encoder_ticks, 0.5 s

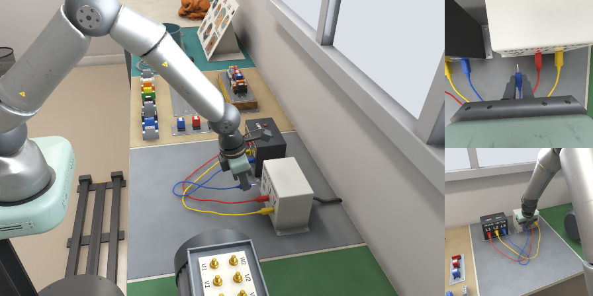R joints 10 39 4 103 -2 23 -4, 613 -60 70, 26 0 -97, -1 -100 0, 12. Torso joints 528. Base. Camera 405 -787 753, 16 79 -60, 98 -19 0
2157,2495,2093,3224,2021,2305,2000,12,528,0,0,2048

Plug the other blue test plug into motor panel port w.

2153,2520,2090,3200,2019,2302,2001,0,528,0,0,2048
